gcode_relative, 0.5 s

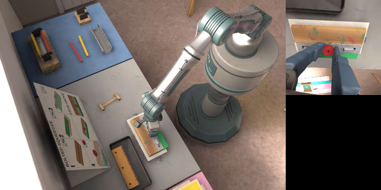R 559 372 912, 0 0 -100, 10 -100 0, 28. Base. Camera 665 822 2111, -7 -46 -88, -99 12 1

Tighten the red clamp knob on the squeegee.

G91 G1 X-12.9 Y5.2 Z0.8 A0.2 B-0.2 C-53.5 S0.0
